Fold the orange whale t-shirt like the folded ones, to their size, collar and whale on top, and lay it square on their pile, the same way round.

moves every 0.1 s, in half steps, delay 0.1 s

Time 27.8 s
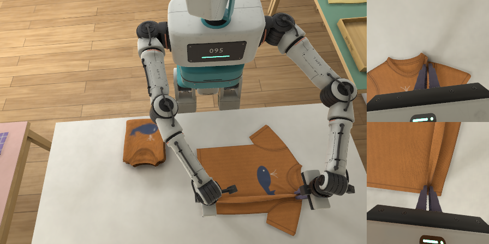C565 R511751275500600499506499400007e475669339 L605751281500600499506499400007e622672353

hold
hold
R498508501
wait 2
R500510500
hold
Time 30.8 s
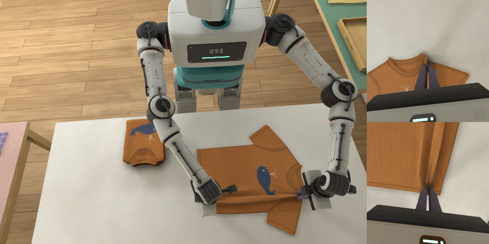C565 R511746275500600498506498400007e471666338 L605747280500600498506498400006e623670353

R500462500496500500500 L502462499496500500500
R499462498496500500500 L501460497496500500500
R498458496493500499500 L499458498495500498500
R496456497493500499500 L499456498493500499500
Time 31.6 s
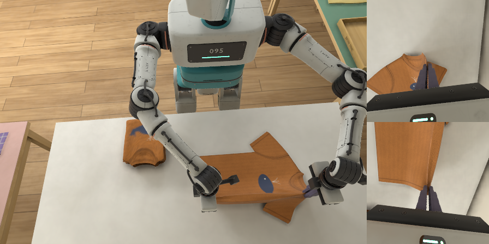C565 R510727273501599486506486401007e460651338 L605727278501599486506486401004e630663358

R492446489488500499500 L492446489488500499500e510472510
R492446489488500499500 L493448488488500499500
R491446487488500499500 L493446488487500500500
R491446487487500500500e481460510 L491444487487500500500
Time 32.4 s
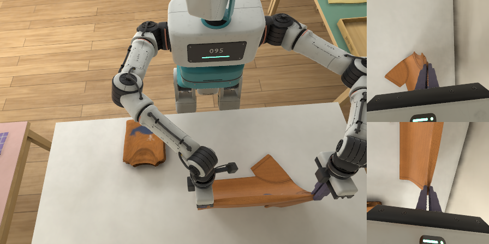C565 R506704268502595468506468405007e451637342 L601704273502595469506469405004e633653360

R485446485487500500500 L485444485486500499500
R485446485488500499500 L485446485486500499500
R484448483488500499500 L487448484487500500500
R484450483488500499500e489474513 L484450483488500499500
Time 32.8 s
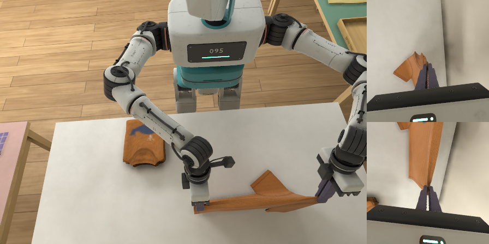C565 R503692264503591460506459409007e447633344 L598692270502591459506459409004e632650360

R486450483488502499500 L484450483488500499500
R484450483488502499500 L487450484488500499500
R485452485488500499500 L487454484490500499500
R487454484491500500500 L487454484490500499500
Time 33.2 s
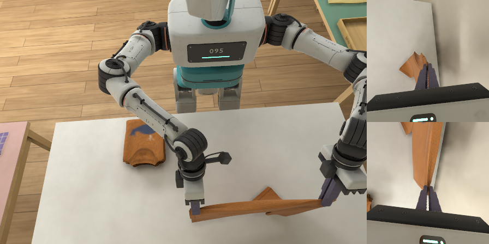C565 R500681261503588452505452413007e445628346 L595681266503588452505452412004e630646359

R487456484491500500500 L487456484491500500500
R488460486493500499500 L488458486493500499500e486478496
R488462486493500499500 L488462486493500499500e486476496
R488462486493500499500 L489464488493500499500
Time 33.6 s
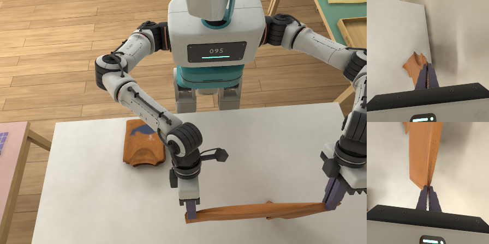C565 R497672257504585447505447415007e444626348 L592672263503585447505447415004e627642358

R491466487494500501500 L492466489494500501500
R492470489496500500500 L491468487496500500500
R492472489496500500500 L492472489495500498500
R491476491496500500500 L493476490
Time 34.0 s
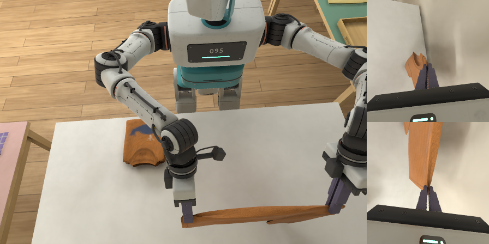C565 R495665255504583444505444417007e444624348 L590665260504583444505444417004e624639357

R495484496e503490505 L495486496
R498494496
hold
hold
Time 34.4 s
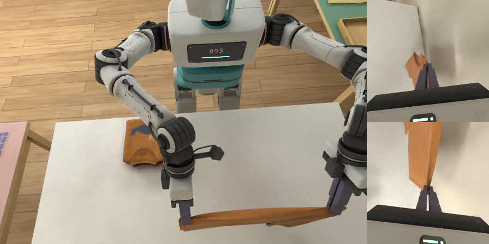C565 R494663254504582443505443418007e445623349 L589663260504582443505443418004e623638356

hold
hold
hold
hold
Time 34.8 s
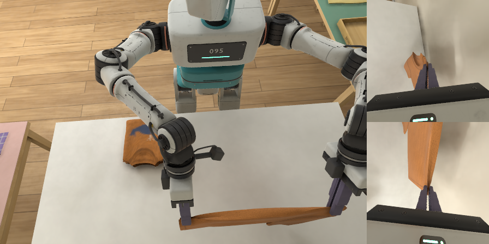C565 R494663254504582443505443418007e445623349 L589663260504582443505443418004e623638356

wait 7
R501500502
R501504511 L500502509498500501500
R500510521 L499508519
R498518526 L498516526498500501500
R497524529 L497524529
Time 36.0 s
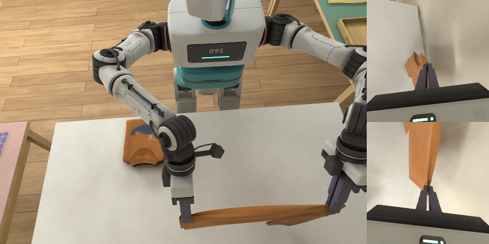C565 R494665257504582443505443418007e441623350 L589664263503582442505442418004e626640358

R498528530 L499530532
R498530535500500500500 L500532534
R498532538 L499532537
R498534538e474496512 L499536539
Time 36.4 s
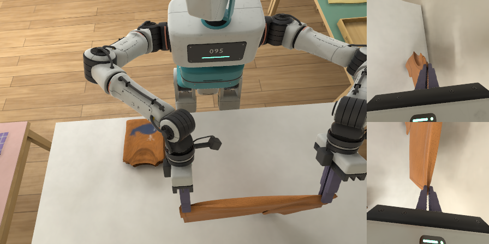C565 R494672265504582442505442418007e434624352 L589672271503581442505442419004e633644362

R499538539 L497538540503500501500
R498538542503500501500 L498538542504500500500
R496542543504500500500 L499540544506500499500
R497542545507500501500 L499540544507500501500
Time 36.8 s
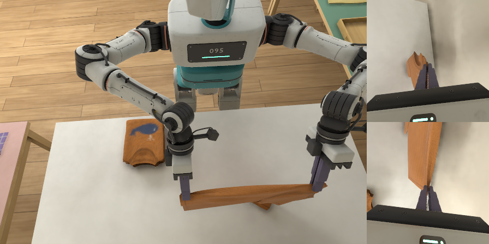C565 R493679273503582443505443418007e429624355 L588679279503582443505443418004e638647367

R498542547507500501500 L498542547507500501500e521508523
R497544549507500501500 L498544547507500501500
R497544549507500501500e486502508 L497544549507500501500
R496546548507500501500 L497546549507500501500
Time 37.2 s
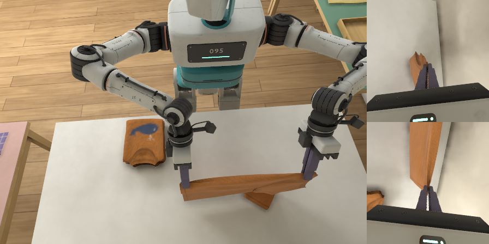C565 R493689284503585447505447415007e425625356 L588689289503585447505447415004e642650371

R497546549507500501500 L497546549507500501500
R498548551507500501500 L497548549507500501500
R497548549509500500500 L498548551507500501500
R497548549509500500500 L498548551509500500500
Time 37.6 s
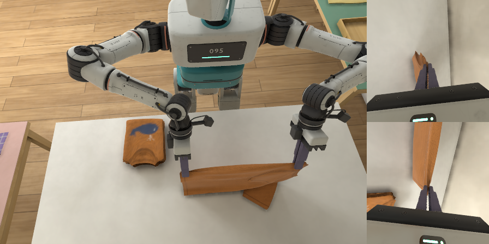C565 R492699295503587451505451413007e422628357 L587699300503587451506451413004e646654376

R498548551509500500500e496506500 L497550549509500500500
R497550549510500501500 L497550549510500501500
R497548549510500501500 L499548548510500501500
R497550549509500500500 L497548549509500500500
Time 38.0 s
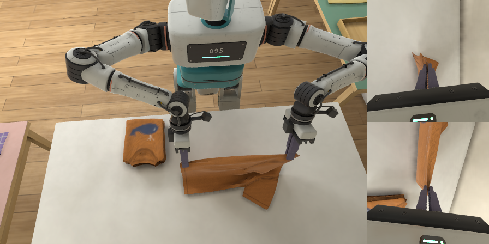C565 R491711307503591458506458409007e420630356 L586711312502591458506458410004e649657380

R497548549509500500500 L497548549509500500500
R496548548510500501500 L498548547510500501500
R498548547510500501500 L500548546510500501500
R499548544510500501500 L499548544509500500500
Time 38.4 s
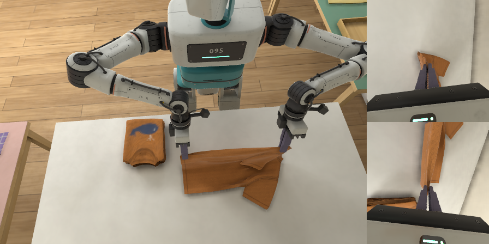C565 R491721316502593463506463407006e419634355 L586721322502593463506463407004e650661383

R498546542510500501500e504512491 L498546542509500500500
R498546542509500500500e505512493 L498546542510500501500
R499544539509500500500 L498544542510500501500e505504509
R497542540510500501500 L497542540509500500500
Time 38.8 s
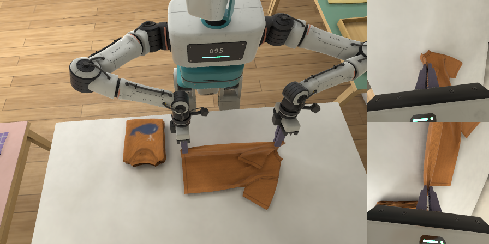C565 R490732327502596471506471405006e420638353 L585732332501595470506470405004e651663385

R498540538510500501500 L498538538509500500500
R498536538509500500500 L499536537510500501500
R498534538509500500500 L499534537510500501500
R498532535507500501500 L498532535509500500500
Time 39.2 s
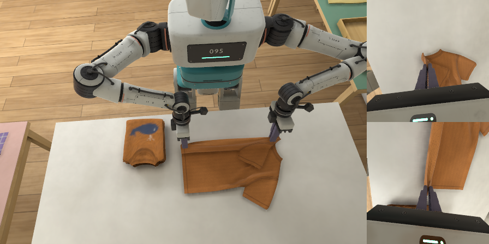C565 R490740334501597476506476403006e421642351 L585739339501597476507476403004e652665386

R499530532507500501500 L497528533509500500500
R498526530509500500500 L498526530509500500500
R497522529509500500500 L499524528507500501500
R497518524507500501500 L497520524507500501500
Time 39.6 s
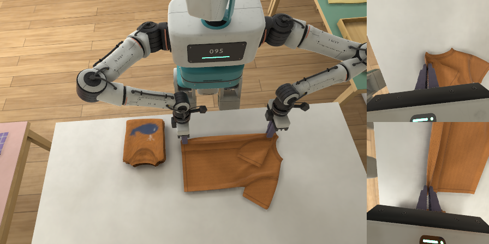C565 R489746341501598482506482402006e421646350 L584746347501598482506482402004e652667387

R499512514 L500510516
R500504504
hold
hold
